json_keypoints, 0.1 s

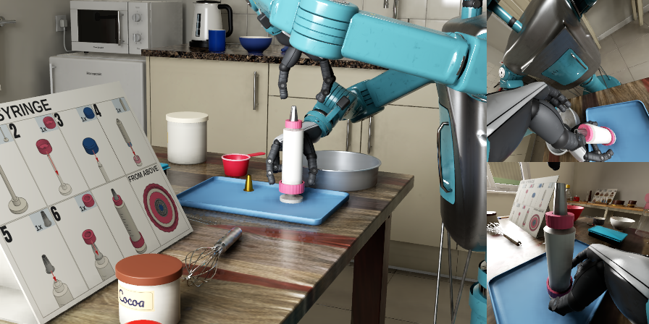R 469 31 47, -10 60 -80, 99 17 0, 45, tips 15 6 124, 15 87 125, 6 44 73. L 449 52 228, 10 -5 -99, 95 31 8, 60, tips 15 -9 124, 21 -84 126, 4 -85 126. Base. Camera 332 1497 429, 16 -96 -23, -99 -16 1
{"right": {"points": [480.8, -40.8, 142.3, 437.2, 25.7, 46.7, 501.1, 36.4, 47.0], "thumb": [15.0, 5.5, 124.4], "index": [15.1, 86.7, 125.3], "middle": [6.1, 44.0, 73.2]}, "left": {"points": [437.4, 57.8, 347.3, 486.8, 64.8, 231.0, 411.1, 39.7, 224.9], "thumb": [15.2, -9.5, 124.3], "index": [20.7, -84.4, 125.8], "middle": [3.8, -84.5, 125.6]}, "base": [0.0, 0.0, 0.000]}

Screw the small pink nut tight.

{"right": {"points": [482.4, -50.1, 154.5, 439.4, 16.4, 58.9, 502.2, 27.0, 59.2], "thumb": [15.0, 6.1, 124.4], "index": [15.6, 87.4, 125.3], "middle": [6.1, 43.2, 74.2]}, "left": {"points": [403.2, 77.6, 352.2, 459.8, 87.7, 239.6, 395.4, 40.6, 231.5], "thumb": [15.2, -9.0, 124.5], "index": [20.7, -84.6, 125.8], "middle": [3.8, -84.7, 125.6]}}
